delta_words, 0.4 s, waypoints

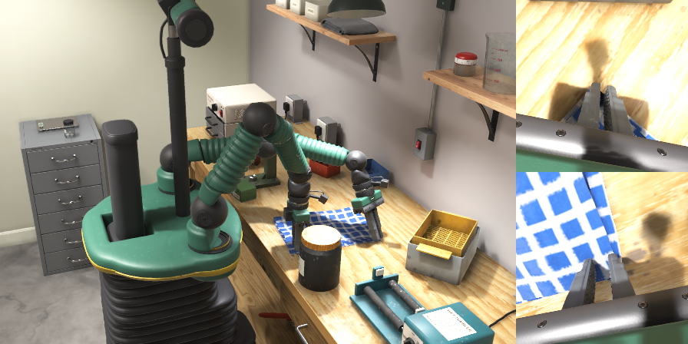R 131 1046 1674, 0 100 0, 21 0 -98, 20. L 403 1043 1728, 29 90 -31, -72 0 -69, 8. Base. Camera 1964, 0 42 91, 100 0 0

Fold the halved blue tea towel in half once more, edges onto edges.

R left 4 down 1 near 1 L down 4 tipaway 0 open 1 B500500500
